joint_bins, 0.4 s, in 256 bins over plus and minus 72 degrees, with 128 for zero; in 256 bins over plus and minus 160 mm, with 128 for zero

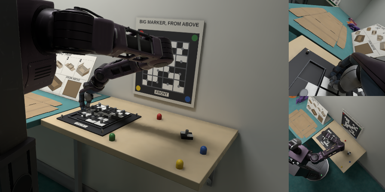R joints 80 36 -111 108 57 -30 28, 442 1 36, -3 6 -100, 49 87 4, 5, tips 12 29 104, 20 46 106, 5 47 105, -8 35 51, -18 34 46. Torso joints 644. Base. Camera -483 -465 404, 94 21 -28, 23 -97 6

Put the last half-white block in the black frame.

132 131 128 132 132 127 127 57 128 120 129 128 138 128 128 136 129 128 128 129 128 128 128 128 128 128 128
